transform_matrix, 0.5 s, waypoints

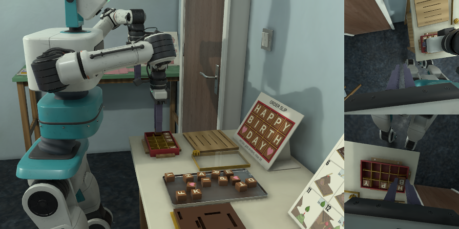R 347 111 54, 0 0 -100, -16 99 0, 26. L 260 260 218, 0 0 -100, 16 -99 0, 14. Base. Camera 335 -1200 562, 5 94 -33, 100 -5 2
right matrix: -0.988 -0.156 0.001 0.347 -0.156 0.988 0.005 0.111 -0.001 0.004 -1.000 0.054; gripper: 0.026
left matrix: 0.987 0.159 0.002 0.260 0.159 -0.987 0.001 0.260 0.002 -0.001 -1.000 0.218; gripper: 0.014
base: 0.000 0.000 0.000

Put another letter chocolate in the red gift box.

right matrix: -0.988 -0.156 0.000 0.347 -0.156 0.988 0.004 0.111 -0.001 0.004 -1.000 0.041; gripper: 0.041
left matrix: 0.987 0.159 0.003 0.260 0.159 -0.987 0.001 0.260 0.003 -0.001 -1.000 0.218
